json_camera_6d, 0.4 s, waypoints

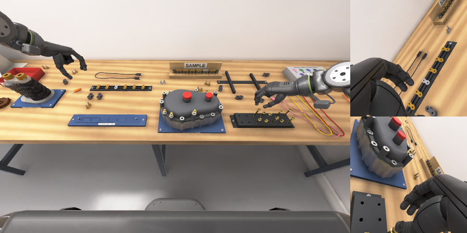R 335 -49 501, -10 55 83, -81 -53 25, 17, tips 12 25 105, 20 54 105, 5 54 105, -8 34 55, -18 32 50. L -360 -164 473, 1 60 80, -39 73 -55, 46, tips 13 -10 104, 20 -69 105, 5 -68 105, -8 -34 55, -18 -33 50. Base. Head 0 53. Camera 1350, 0 -60 -80
{"right": {"position": [0.335, -0.049, 0.501], "rotation": [-0.582, 0.643, -0.497, -0.806, -0.535, 0.253], "gripper": 0.017, "thumb": [0.012, 0.025, 0.105], "index": [0.020, 0.054, 0.105], "middle": [0.005, 0.054, 0.105], "ring": [-0.008, 0.034, 0.055], "little": [-0.018, 0.032, 0.050]}, "left": {"position": [-0.360, -0.164, 0.473], "rotation": [0.921, 0.307, -0.241, -0.390, 0.735, -0.555], "gripper": 0.046, "thumb": [0.013, -0.010, 0.104], "index": [0.020, -0.069, 0.105], "middle": [0.005, -0.068, 0.105], "ring": [-0.008, -0.034, 0.055], "little": [-0.018, -0.033, 0.050]}, "base": [0.000, 0.000, 0.000], "head": [0.002, 0.921]}

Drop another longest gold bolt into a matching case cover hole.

{"right": {"position": [0.349, -0.040, 0.515], "rotation": [-0.590, 0.641, -0.491, -0.802, -0.537, 0.262], "gripper": 0.017, "thumb": [0.012, 0.025, 0.105], "index": [0.020, 0.054, 0.105], "middle": [0.005, 0.054, 0.105], "ring": [-0.008, 0.034, 0.055], "little": [-0.018, 0.032, 0.050]}, "left": {"position": [-0.360, -0.164, 0.473], "rotation": [0.921, 0.307, -0.241, -0.390, 0.735, -0.555], "gripper": 0.046, "thumb": [0.012, -0.010, 0.104], "index": [0.020, -0.069, 0.105], "middle": [0.005, -0.069, 0.105], "ring": [-0.008, -0.033, 0.055], "little": [-0.018, -0.032, 0.050]}, "base": [0.000, 0.000, 0.000], "head": [0.001, 0.921]}
